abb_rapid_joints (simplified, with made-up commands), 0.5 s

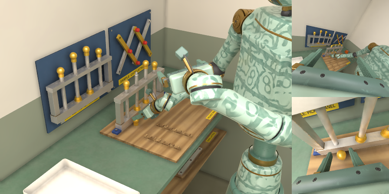R joints 8 26 -25 76 -9 -66 -77, 469 -424 75, 57 -55 -61, -69 -72 0, 53. L joints 69 48 -38 80 -71 98 -75, 483 204 621, -4 -98 -19, -98 0 20, 110. Torso joints 528. Base. Camera 806 1083 1057, -21 -84 -49, -97 25 0
T_ROB_R: MoveAbsJ [8.0,26.4,-24.8,76.3,-9.5,-65.7,-76.8], v10, fine, tool0;
T_ROB_R: g_MoveTo 52.5;
T_ROB_L: MoveAbsJ [68.8,48.5,-38.2,80.2,-71.0,98.1,-75.4], v10, fine, tool0;
T_ROB_L: g_MoveTo 110.0;
Set_torso [527.5];
Set_base [0.0,0.0,0.0];

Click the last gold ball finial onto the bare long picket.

T_ROB_R: MoveAbsJ [12.7,24.6,-27.7,63.9,-14.7,-57.8,-73.8], v100, fine, tool0;
